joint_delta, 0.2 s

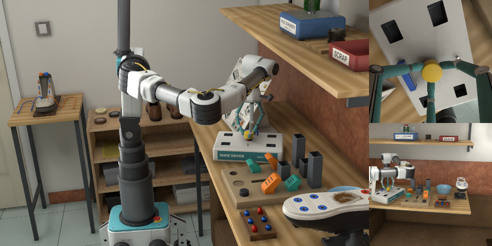R joints 86 51 -74 100 -93 103 22, 513 -209 93, -6 -1 -100, -90 -43 6, 31, tips 0 -20 197, 20 13 199, -18 12 199. Torso joints 273. Base. Camera 203 -1986 888, 2 92 -38, 100 -5 -5

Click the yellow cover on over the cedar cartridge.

R493501497501494493498521t500538484i445469466m554468465 B500500500
